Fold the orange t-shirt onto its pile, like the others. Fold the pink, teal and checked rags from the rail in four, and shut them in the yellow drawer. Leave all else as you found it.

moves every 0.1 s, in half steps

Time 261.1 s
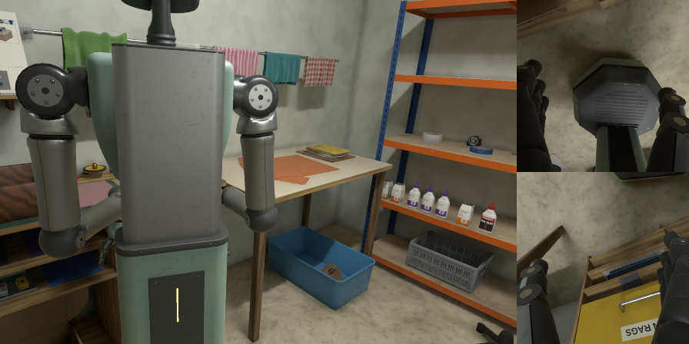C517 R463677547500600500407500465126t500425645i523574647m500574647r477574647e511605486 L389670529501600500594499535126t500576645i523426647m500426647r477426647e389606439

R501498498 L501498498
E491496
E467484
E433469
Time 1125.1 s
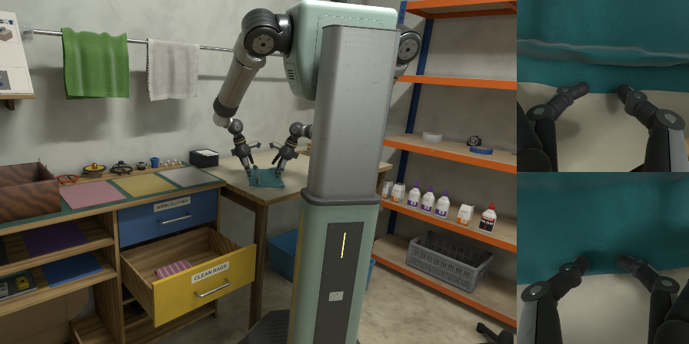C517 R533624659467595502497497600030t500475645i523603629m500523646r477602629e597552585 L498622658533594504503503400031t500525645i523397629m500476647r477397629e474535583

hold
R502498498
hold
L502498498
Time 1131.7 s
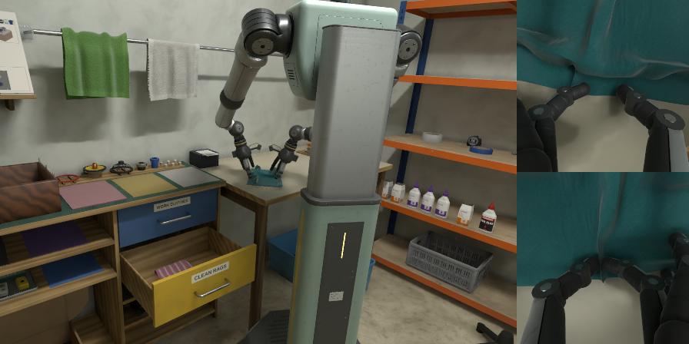C517 R533627659467594505497494600000t500488644i523578645m500506643r477578645e599553585 L499626660533595498503497400030t500525645i523398630m500477646r477399631e479528593

Lr500499499
L501500494500500500500
Lr500498498
L503502495
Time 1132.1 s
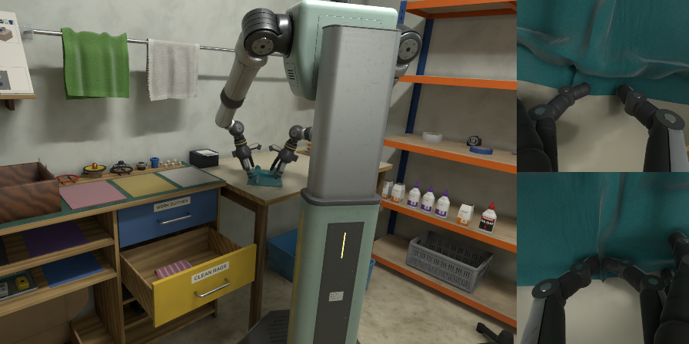C517 R533627659467594505497494600000t500488644i523578645m500506643r477578645e599553585 L499626661532595498503497400029t500525645i523398630m500478646r477399631e479527593

L503504495m500498501
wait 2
Lm500496502
L504504493
hold
Lm500495502
hold
Lm500494503
hold
Lm500493503
hold
Lm500492502
hold
Lt500499500m500495502r500498498
L504502493t500498499m500500501
Lt500494498i500501501m500508498r500500499
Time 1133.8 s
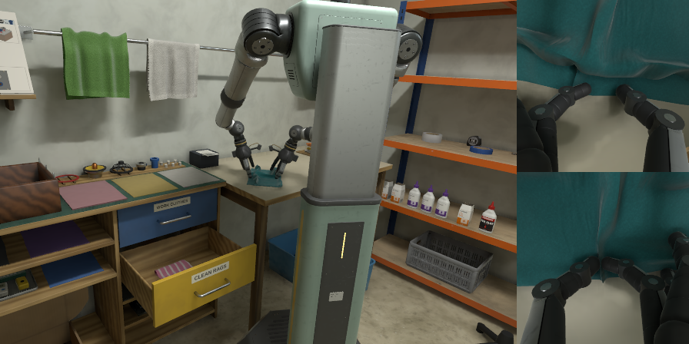C517 R533627659467594505497493600000t500488644i523578645m500506643r477578645e599553585 L499626661532595498503497400028t500524645i523398630m500479646r477400631e479527593

Lt500489497i500504503m500515495r500503502
L504504493t500485495i500507506m500523491r500505504
Lt500486495i500507505m500519492r500505504
Lt500490497i500506505m500509497r500504503
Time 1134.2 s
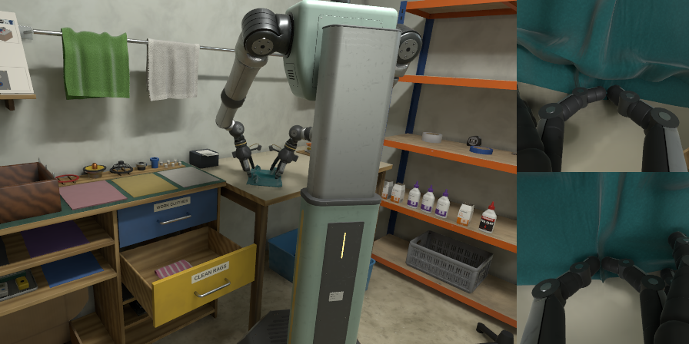C517 R533627659467594505497494600000t500488644i523578645m500506643r477578645e599553585 L500626661532595498503496400000t500513641i523404635m500497640r477406636e480527594

L503502495t500497500i500507505m500500502r500505503
Lt500499501i500507504m500497503
Lt500501502i500504503m500495504
Li500502501r500504503
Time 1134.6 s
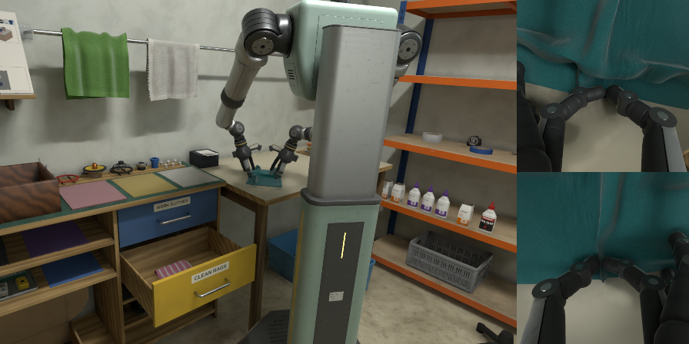C517 R533627659467594505497493600000t500488644i523578645m500506643r477578645e599553585 L500626661532595498503497400000t500513642i523412640m500495642r477409638e480527593

Lt500501501i500499499m500496502
Lt500502501i500493495m500495502r500496497
Lt500505502i500486490m500492502r500491493
Lt500504502m500494502
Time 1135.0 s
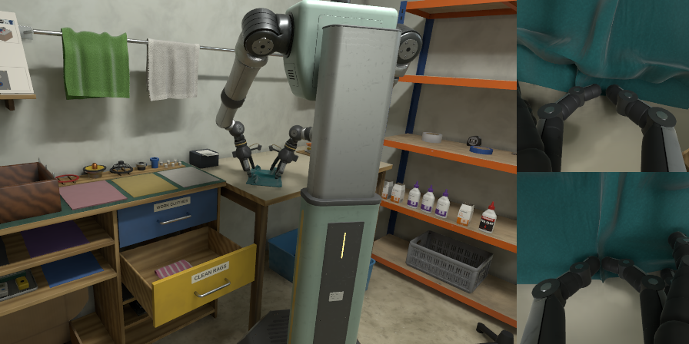C517 R533627659467594505497493600000t500488644i523578645m500506643r477578645e599553585 L500626661532595498503497400005t500513643i523405636m500491644r477406637e480527593

Lt500505503i500492493m500493503r500493494
Lm500493503r500496496
Lt500506503m500492503r500496496
Lt500507503m500491503r500497498
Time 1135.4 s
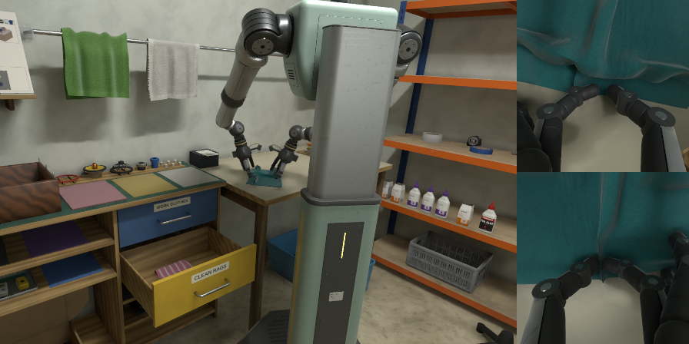C517 R533627659467594505497493600000t500488644i523578645m500506643r477578645e599553585 L500626661532595498503497400008t500513644i523398629m500488645r477402633e480527594

Lt500507503r500495496
Lt500508503m500491503
Lm500491503
Lt500508502
L501498496m500491503
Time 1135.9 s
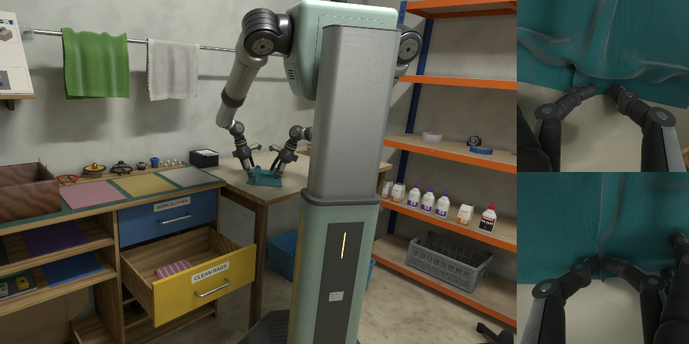C517 R533627659467594505497493600000t500488644i523578645m500506643r477578645e599553585 L500626661532595497503496400012t500516645i523397629m500486646r477398630e480527594

Lt500508503m500491504
Lt500506502
Lt500499500
L503500496t500498499
L501498496t500497499
Lt500497499
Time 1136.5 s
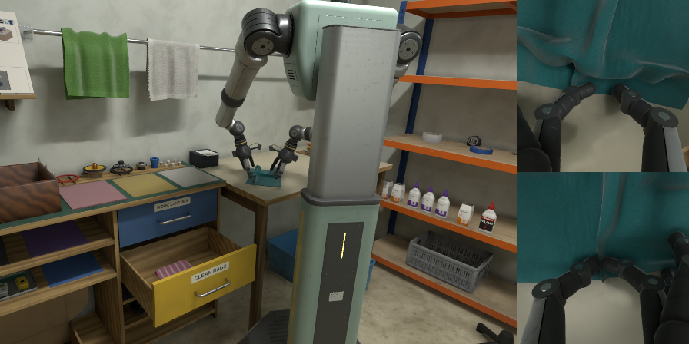C517 R533627659467594505497494600000t500488644i523578645m500506643r477578645e599553585 L500625661532595497503496400019t500520646i523397629m500484648r477398630e480527594

Lt500497499
Lm500495501
hold
L503502496t500501500m500493501
R500502498502500500500 L504508493t500500499m500495501
Lt500503500m500491501
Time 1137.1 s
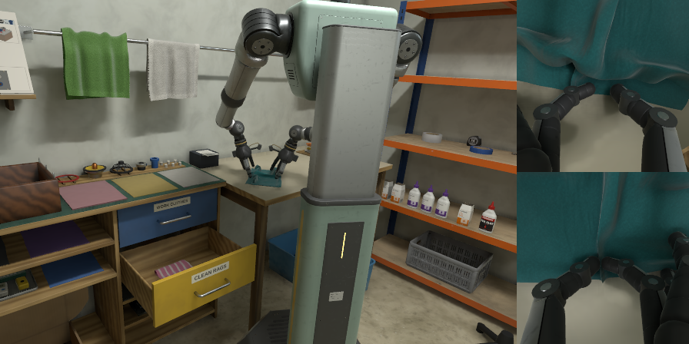C517 R533627659467594505497493600000t500488644i523578645m500506643r477578645e599553585 L500626661532595498503497400017t500518645i523397629m500484646r477398630e480527594

R500500498 L502506490t500501500m500493502
R500500500500500498500 L502506492500500500500t500504500m500489502
Lt500502500m500491502
L502504492500498500500t500506500m500487502
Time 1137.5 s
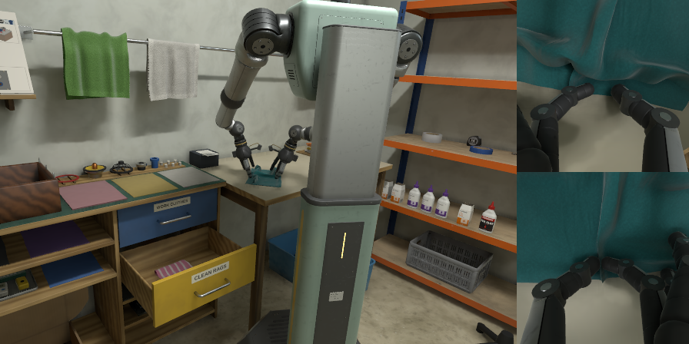C517 R533627659468594506497493600000t500488644i523578645m500506643r477578645e599553585 L500626661532595498503497400019t500519645i523397629m500482646r477398630e479528593

R502498498502500500500 Lt500505500m500488502
Lt500508500m500485502
Rt500512495m500487494r500499500 L501502496502500500500t500507501m500486503
Rt500507498i500499501m500494498 Lt500510501m500483503
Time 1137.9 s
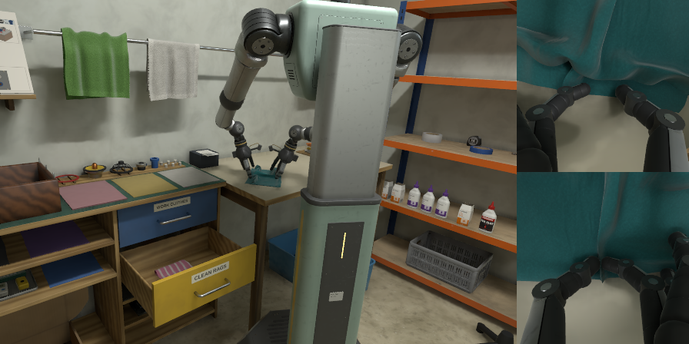C517 R533627659468594506497492600000t500488644i523578645m500506643r477578645e600553584 L500626660532595499504498400030t500525644i523397629m500477645r477398630e478529591

R500496500t500506498i500499500m500495499 L501500496t500509500m500483502
R500496500502500500500 Lt500508500m500483502
R500494500m500494498 L501500496t500504500m500487502
R502492498502500500500i500501500 L501498496t500494499i500501501m500506499
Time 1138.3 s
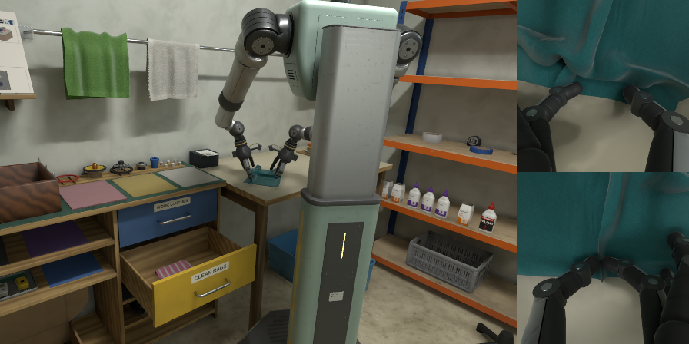C517 R533626659468594507497491600000t500488644i523576645m500506644r477577645e600553584 L500626660532595500503499400048t500533645i523397629m500468646r477398630e478530590

R502490498502500500500r500501500 L501498494t500486498i500505504m500520496r500502502
R502490498502500500500 L501496494500500500500t500480495i500506505m500529491r500506505
R502486498502500500500 L501492494i500506505r500508507
R503484496502500498500 L501490494t500503502i500501501m500491504r500504503
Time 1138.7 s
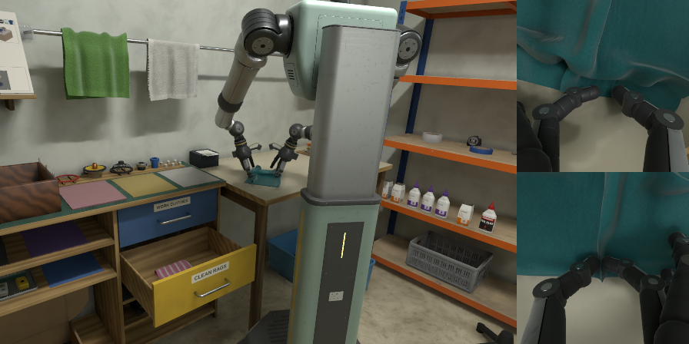C517 R533624659467594508497490599000t500488644i523578645m500506644r477578645e600554583 L500625660532595500503499400007t500517641i523403633m500493640r477403634e477531589

R501484496 L502490492t500512504i500495496m500480507r500495495
R500484498502500500500 L504492493502500500500r500494495
R502484498504500501500 L504492493r500494495
R502488498
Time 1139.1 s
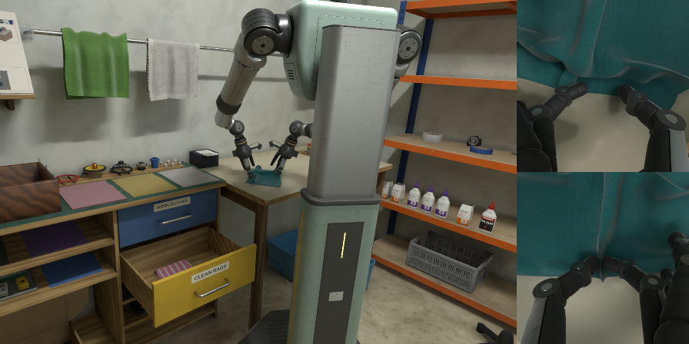C517 R533621659468594510497488599000t500488644i523578645m500506644r477578645e600555581 L500624659532595500504499400036t500527645i523398630m500474646r477403634e476533587

Lm500499500r500496497
hold
L500498498r500496496
Lr500497497
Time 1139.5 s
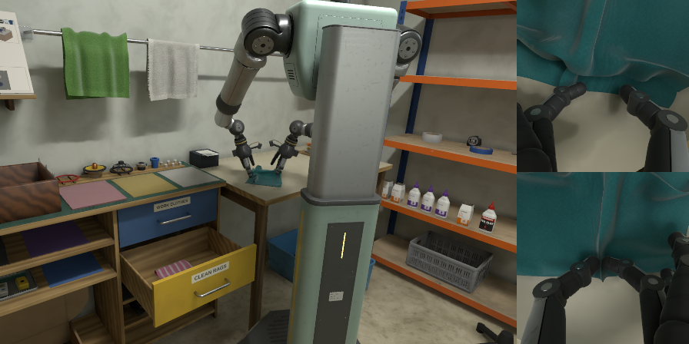C517 R533621659468594511497488599000t500488644i523578645m500506644r477578645e600555581 L500624659532595501504499400038t500528645i523398630m500473647r477400632e476533587

hold
hold
R501498496
hold
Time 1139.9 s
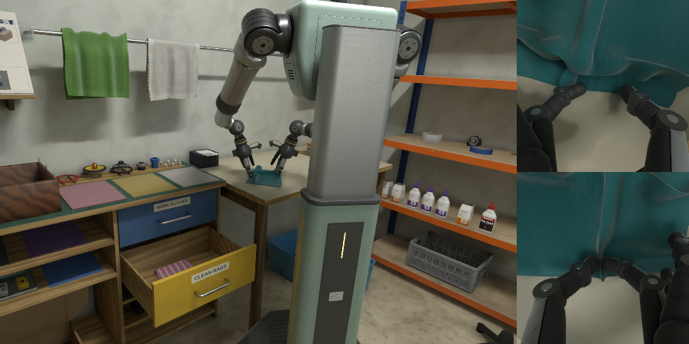C517 R533621659468594511497488599000t500488644i523578645m500506644r477578645e600555581 L500624659532595501504499400038t500528645i523398630m500473647r477398629e476533587

R500498498
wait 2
L504490499
L504482503502500500500m500499500
L505476507504500501500
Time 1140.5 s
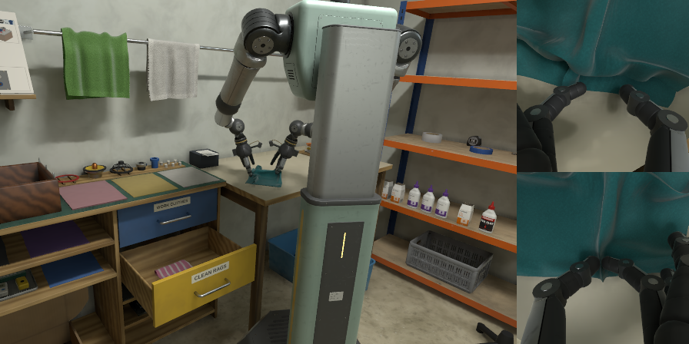C517 R533620659468594511497488599000t500488644i523578645m500506644r477578645e600555581 L500622659532595501504500400038t500528645i523398630m500473647r477398629e476533587

L506476509506500499500t500501500
L506480511506500499500
L505486513
L505488517504500501500
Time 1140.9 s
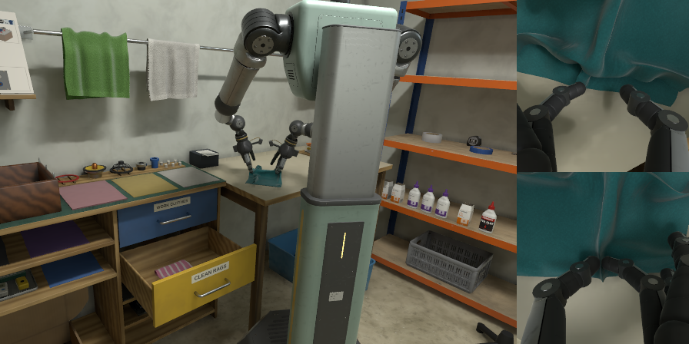C517 R533620659468594511497488599000t500488644i523578645m500506644r477578645e600555581 L500618662532594504504503400039t500529645i523398630m500472647r477398629e475533587

L504492519t500501500m500499500
L502492519
L502494519
L501496515
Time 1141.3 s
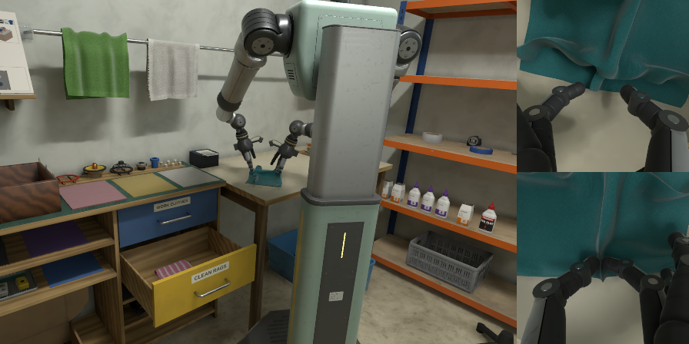C517 R533620659468594511497488599000t500488644i523578645m500506644r477578645e600555581 L501617666532595505504505400040t500530645i523398630m500472647r477398629e477529591

L502496511
hold
hold
L501498496
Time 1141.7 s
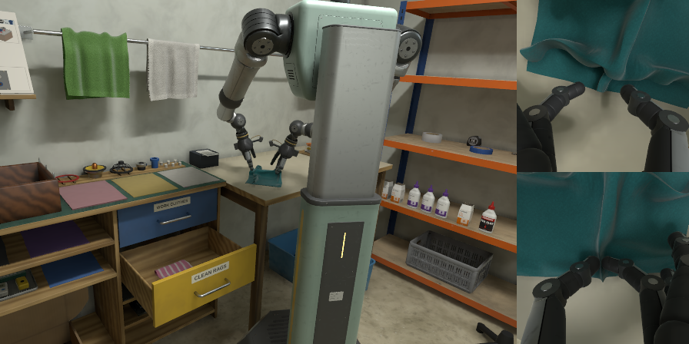C517 R533620659468594511497488599000t500488644i523578645m500506644r477578645e600555581 L501617669532595506504505400041t500530645i523398630m500472647r477398629e478527593

hold
hold
R500496498e497504504 L503504496e503502505
Re494514501 L503512496e503512505
R502498498e490522500 L501520496e501520504
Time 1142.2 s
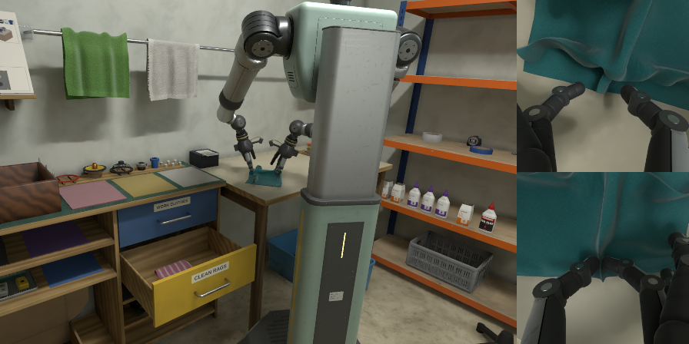C517 R533620659468594511496488599000t500488644i523578645m500506644r477578645e600556580 L501619669532595506504505400041t500530645i523398630m500472647r477398629e478529593

Re490522500 L500520498e501520504
R500498498 L500516498e503514505
L503506496e503504505
R502498498
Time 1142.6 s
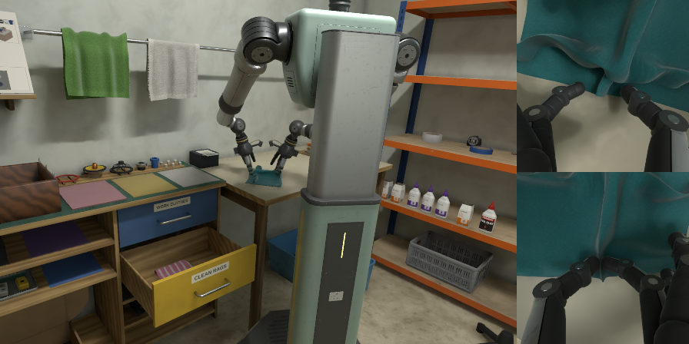C517 R532620659468594511497488599000t500488644i523578645m500506644r477578645e599560579 L501623669532595506504505400041t500530645i523398630m500472647r477398629e478533593

hold
hold
hold
L502502498
L502506500
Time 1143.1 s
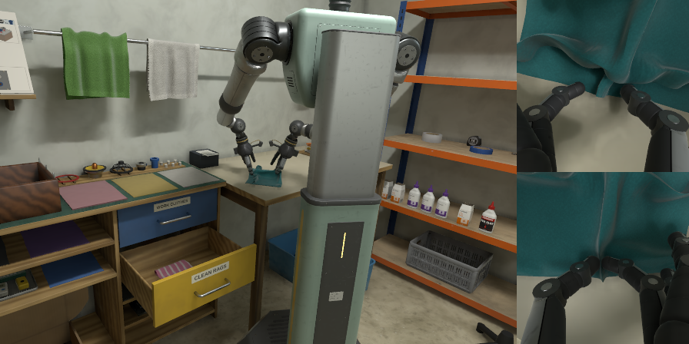C517 R533620659468594511497488599000t500488644i523578645m500506644r477578645e599560580 L501623669532595505504505400041t500530645i523398630m500472647r477398629e478533593

L500508500
L500506500
L502502498
hold
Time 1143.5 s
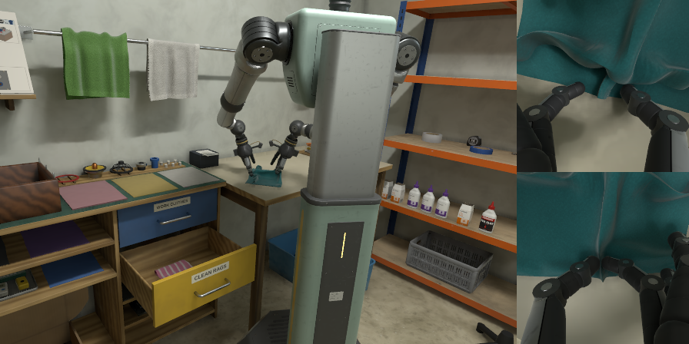C517 R533620659468594511497488599000t500488644i523578645m500506644r477578645e599560580 L501625670532595505503505400041t500530645i523398630m500472647r477398629e479531594

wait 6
L503498496
L503500496
L503500496
L503502495
hold
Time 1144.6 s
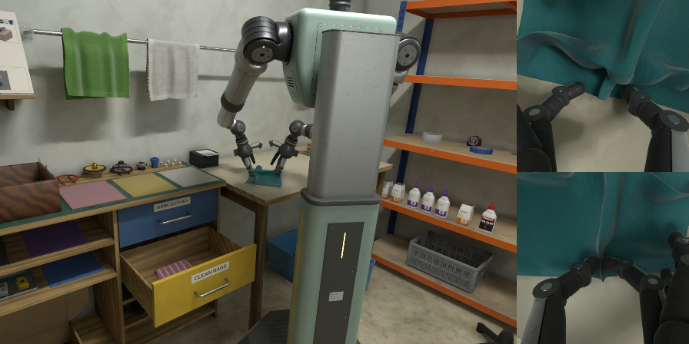C517 R533620659468594511497488599000t500488644i523578645m500506644r477578645e599560580 L501625670532595505504505400041t500530645i523398630m500472647r477398629e479531595

hold
L503502496t500501500
hold
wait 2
L503502495t500499500m500501500
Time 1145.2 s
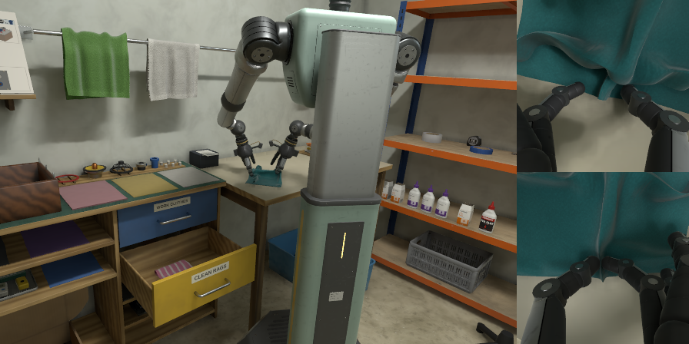C517 R533620659468594511497488599000t500488644i523578645m500506644r477578645e599560580 L501625670532595505504504400041t500530645i523398630m500472647r477398629e480531595

L504502493t500494499i500501501m500508498r500502502
L504502491t500490498i500506505m500515496r500506505
Lt500484496m500522493r500506505
L501500494i500506505r500506505
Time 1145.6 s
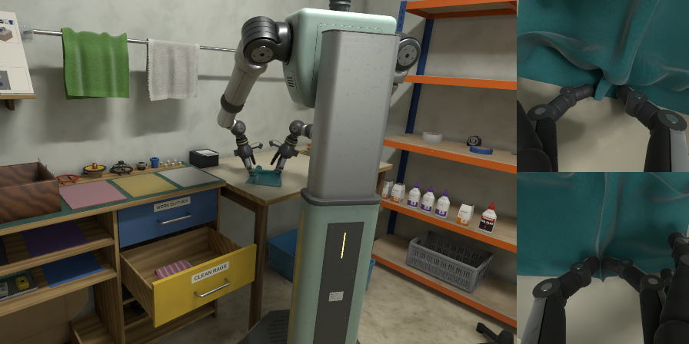C517 R533620659468594511497488599000t500488644i523578645m500506644r477578645e599560580 L501626669532595505503504400020t500522643i523402633m500485643r477402633e479532594

L501500494t500486496i500506505m500516495r500506505
L502498492t500492498i500507505m500507499r500507505
L504500491t500496500i500507505m500501502r500507505
Lt500498501m500498503r500506504
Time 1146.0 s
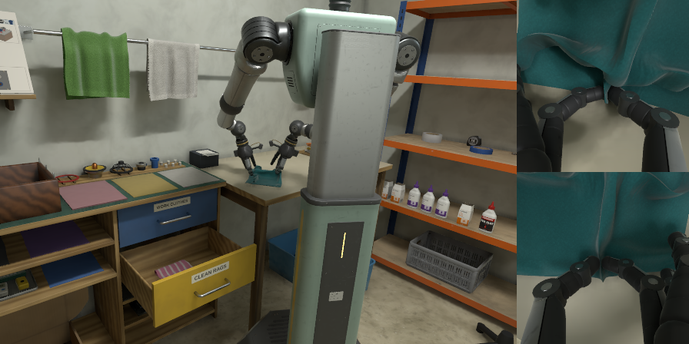C517 R533620659468594511497488599000t500488644i523578645m500506644r477578645e599560580 L501626668532595506504505400001t500514642i523409639m500495641r477409639e479534593

L504502493t500499501i500505503m500497502r500506504
L504504493t500497500i500503502m500501500
L504502493t500500501i500503501m500500501r500502501
L504502491t500496500i500501500m500506498r500499499
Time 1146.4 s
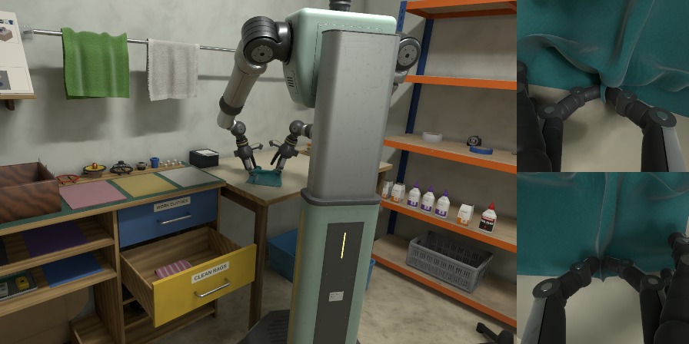C517 R533620659468594511497488599000t500488644i523578645m500506644r477578645e599560580 L501626668532595506504505400002t500512642i523413641m500492643r477415642e478534592

L502502490t500491497m500515494
L502502490t500490496i500504502m500517492r500501500
L502502490t500490496i500505503m500518492r500503502
L502502490t500489496i500505503r500504502
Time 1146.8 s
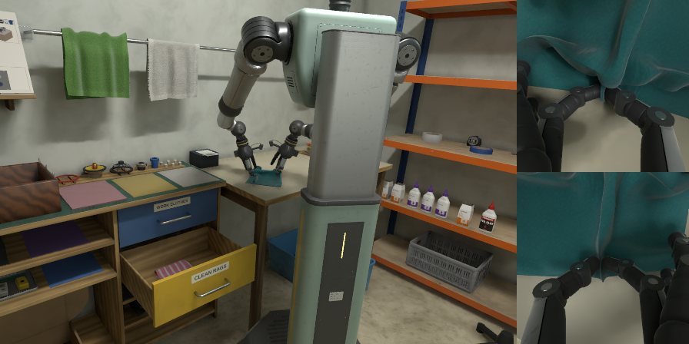C517 R533620659468594511497488599000t500488644i523578645m500506644r477578645e599560580 L501626667532595506504505400000t500510642i523416642m500492643r477415642e478535591

L502504490502500500500i500504502r500504502
L502504490i500502501m500518491r500502501
L500504490502500500500m500519491r500502501
L500504490502500500500t500489495i500501500r500502501
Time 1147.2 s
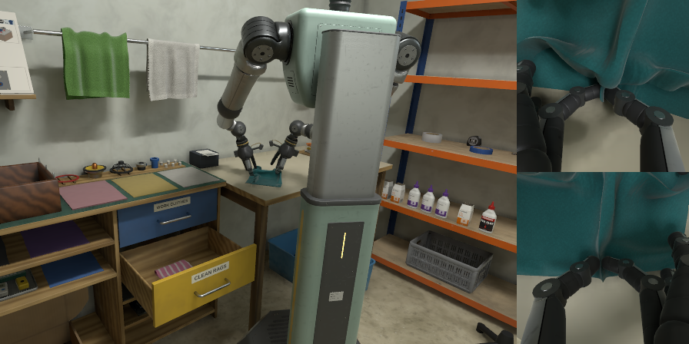C517 R533620659468594511497488599000t500488644i523578645m500506644r477578645e599560580 L502626666532594507504506400000t500510642i523420645m500492644r477418644e477537588

L502504492502500500500
Li500501500
Li500501500r500501500
hold
L501502494r500501500
Lr500501500
hold
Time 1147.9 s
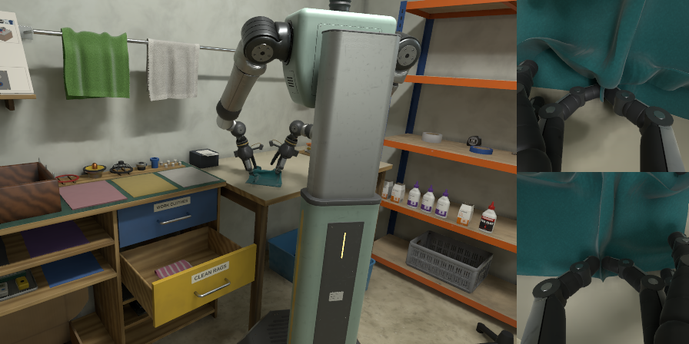C517 R533620659468594511497488599000t500488644i523578645m500506644r477578645e599560580 L502626666532594509504508400000t500510642i523423645m500492644r477422645e476538587

hold
R502496498 L500498492502500500500
R500494498 L500492492504500499500
R500492498502500500500 L500486492504502499500
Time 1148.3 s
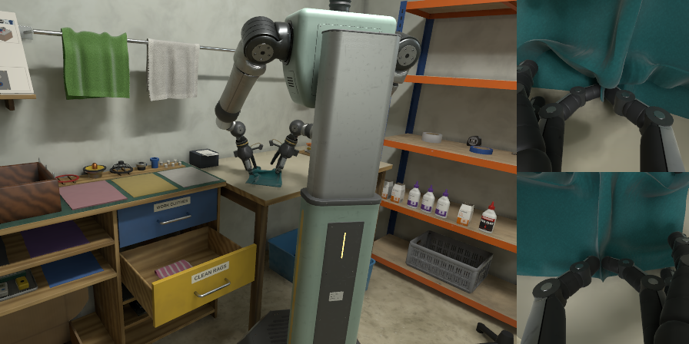C517 R532620659467594511497487599000t500488644i523578645m500506644r477578645e598560579 L501625665533594510504510401000t500510643i523423645m500492644r477422645e475540585

R500490498504500501500 L499480494504502499500t500490496m500516493
R502490498 L499480494506500499500t500495499i500501500m500509497r500501501
R502488498502500502500 L499480494506500499500t500497499m500507498
R500488498502500502500 L499478494506500499500t500496499
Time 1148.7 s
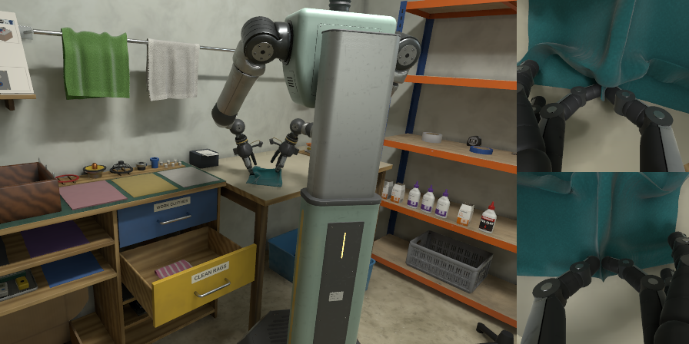C517 R532618659466593513497486599000t500488644i523578645m500506644r477578645e599561578 L501621664533593514503514401001t500511644i523424645m500492645r477423645e473542581

R500488498504500501500 L501478494506500499500t500495498i500499500
R500488498504500501500 L500480492504500499500m500508497
R502486498506500501500 L500480492504500499500
R502484500506500501500 L501478494506500499500
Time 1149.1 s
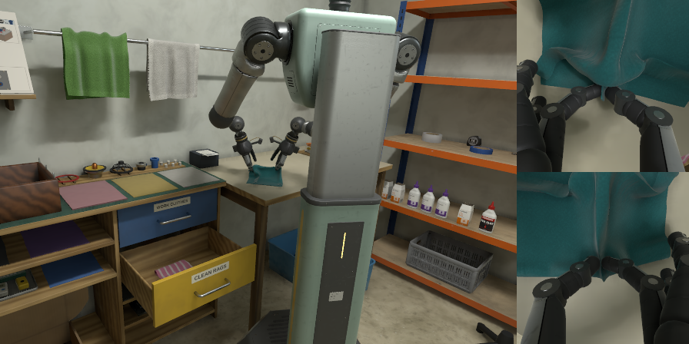C517 R532616659466593515497483598000t500488644i523578645m500506644r477578645e600561577 L500617663534593517503517402001t500511644i523422645m500492645r477423646e471544577

R504482501506500499500 L503480495506500499500r500499499
R504482501506500499500 L502480492506500501500
R502482500506500501500 L500480492506500501500
R502482500506500501500 L502480492506500499500
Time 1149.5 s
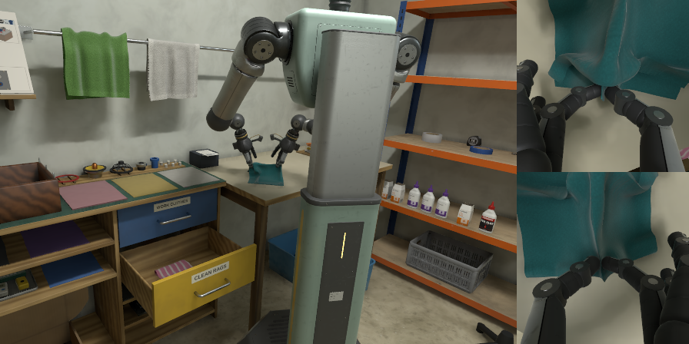C517 R532611660466592520497478597000t500488644i523578645m500506644r477578645e601562576 L500613662533592522503522403001t500511644i523422645m500492645r477422645e469546573

R502480500506500501500 L501478494506500499500
R504480499506500499500 L501480494506500499500
R504480499506500499500 L502482492506502501500
R504480501506500501500 L502480492506502501500
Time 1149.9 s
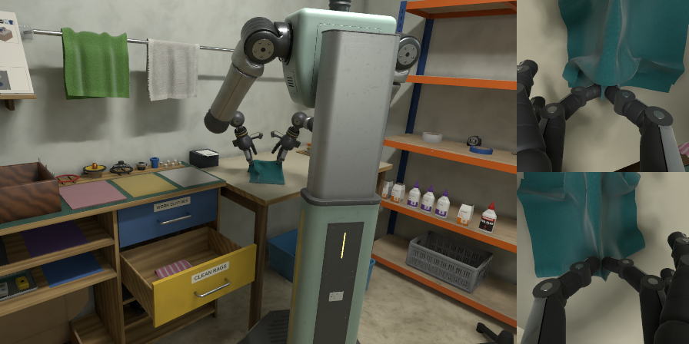C517 R533607660466591524497473596000t500488644i523578645m500506644r477578645e603562575 L500609661533591526503527404001t500511644i523422645m500492645r477422645e467548569

R502480500506500501500 L502478492506500499500e486498489
R502482498506500499500 L502480492506500499500e480496488
R500482498506500499500 L502480492506500501500e480496490
R502482498506500501500 L502480492504500501500e482496490
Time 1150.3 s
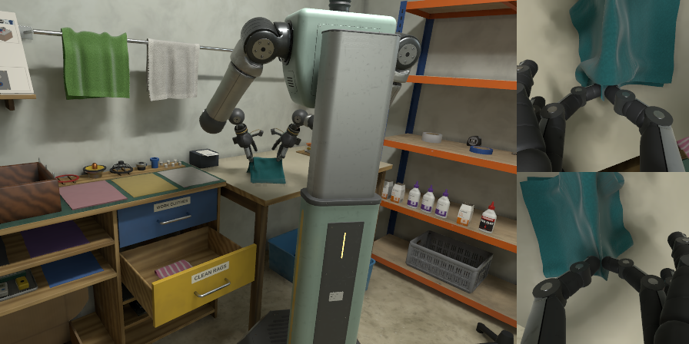C517 R533604660466590528497470595000t500488644i523578645m500506644r477578645e604563575 L500605660533589530503531405001t500511644i523422645m500492645r477422645e464548566

R503480496506500501500 L502480492504500499500e482494490
R503480495506500501500 L502480492506500499500e482494488
R501480494 L502482490506500501500e482494488
R502482492504500499500 L502482490506500501500e482494490
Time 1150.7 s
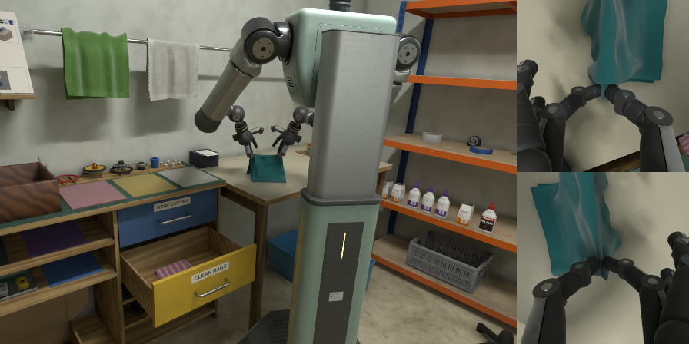C517 R533600659465588531497466594000t500488644i523578645m500506644r477578645e606563574 L500601658533588534503535406001t500511644i523422645m500492645r477422645e460547563

R502482492506500499500 L502482490506500499500e482494490
R504482493506500501500 L502480490e482492490
R504480493506500501500 L502480490504500501500e484492490
R504482493506500501500 L504482493506500501500e488496491
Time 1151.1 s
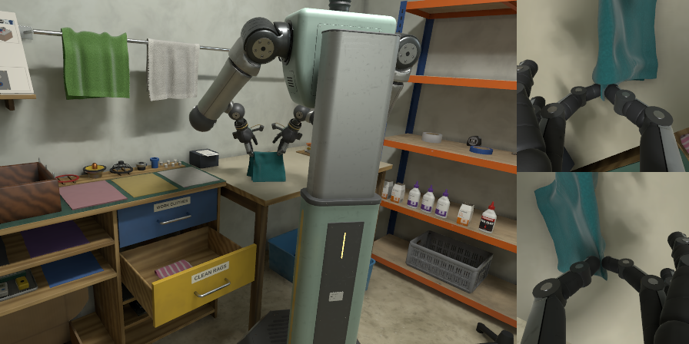C517 R533596658465587535497462592000t500488644i523578645m500506644r477578645e609564573 L500598657533587537503538407001t500511644i523422645m500492645r477422645e455545560

R502484492504500499500 L502484492
R501486494 L502486492504500499500
R503490496502500500500 L503490495
L503496496
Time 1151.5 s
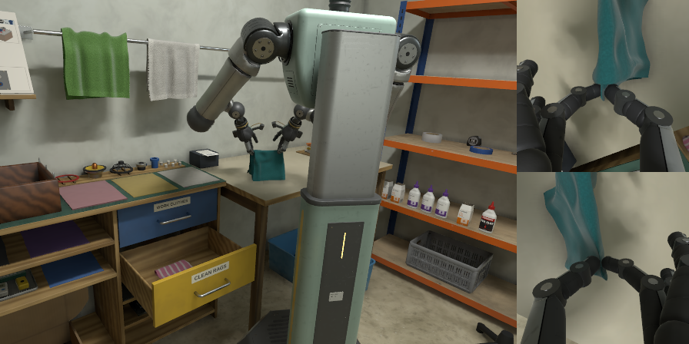C517 R533594657466586537497460592000t500488644i523578645m500506644r477578645e610564572 L500595656533586539503541409001t500511644i523422645m500492645r477422645e454546558

R503498496502500500500
R502498498
hold
hold
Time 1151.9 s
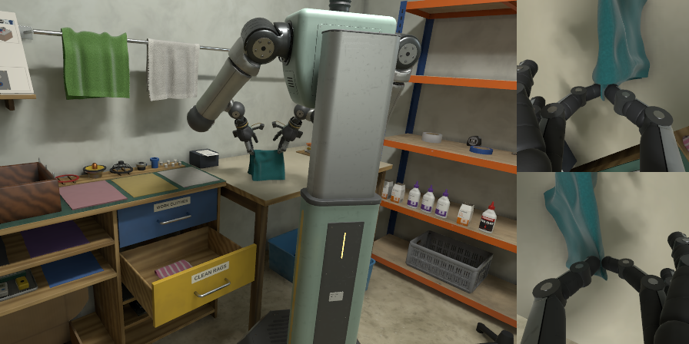C517 R533594657465586537497459591000t500488644i523578645m500506644r477578645e611564573 L500595656533586539503541409001t500511644i523422645m500492645r477422645e454545558

hold
hold
hold
hold
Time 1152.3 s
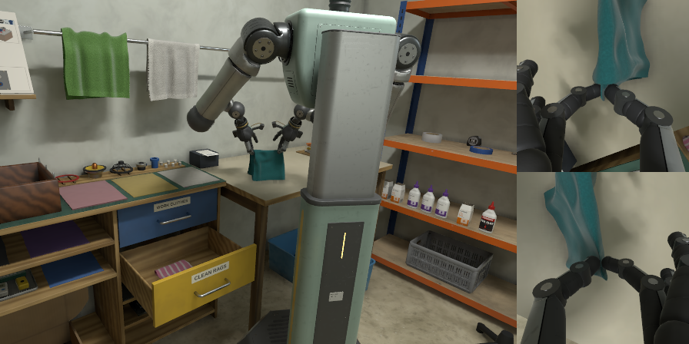C517 R533594657465586537497459591000t500488644i523578645m500506644r477578645e611564573 L500595656533586539503541409001t500511644i523422645m500492645r477422645e454545558

R502496498 L500496498
R502486498e499484504 L500484498e502486502
R500470498e501466504 L500468500e502468502
R502456498e499456504 L502456498e502456502
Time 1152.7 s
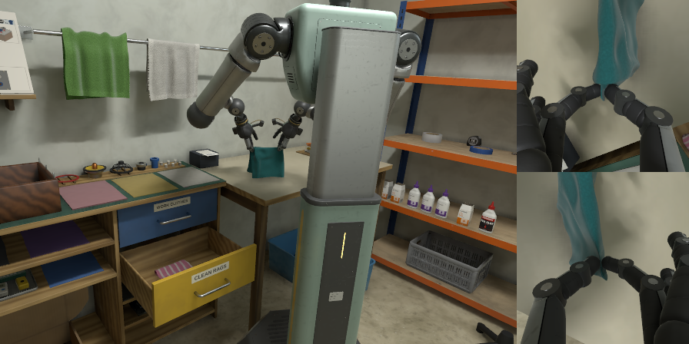C517 R533589657465586537497459591000t500488644i523578645m500506644r477578645e611561573 L500590656533586539503541409001t500511644i523422645m500492645r477422645e454542558

R503454496e498456502 L503456496e502456502
R502460498e499458504 L502460498e502460502
R502476498e501472504 L502474498e502474502
Re499490504
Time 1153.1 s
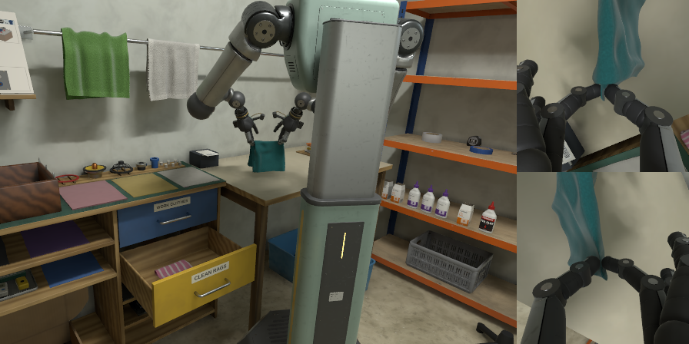C517 R533583657465586537497459591000t500488644i523578645m500506644r477578645e611553573 L500584656533586539503541409001t500511644i523422645m500492645r477422645e454534558

hold
hold
hold
hold
